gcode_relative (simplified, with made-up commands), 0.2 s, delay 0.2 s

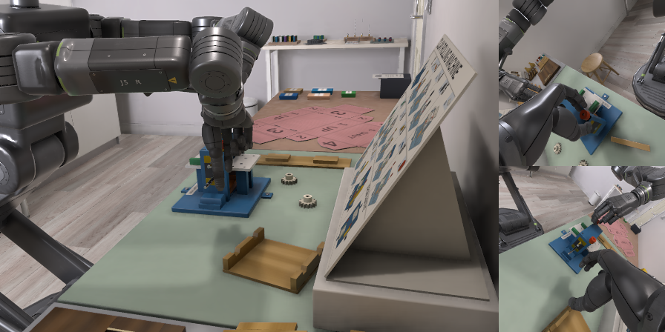R 585 -258 123, 0 0 -100, -25 97 0, 65, tips 15 7 124, 24 87 125, 6 86 125, -10 40 66, -21 39 59. L 504 -17 136, 0 0 -100, 37 93 0, 30, tips 15 -25 124, 23 -69 125, 6 -69 125, -10 -40 65, -22 -40 58. Base. Camera 845 -948 402, -27 90 -34, 96 27 -5

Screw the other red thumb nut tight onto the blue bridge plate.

T1 G91 G1 X0.0 Y0.0 Z0.0 A0.0 B0.0 C0.0 S64.8
T2 G91 G1 X0.0 Y0.0 Z0.0 A0.1 B0.0 C7.4 S30.0
T2 M100 (little) -0.5 -0.2 0.9
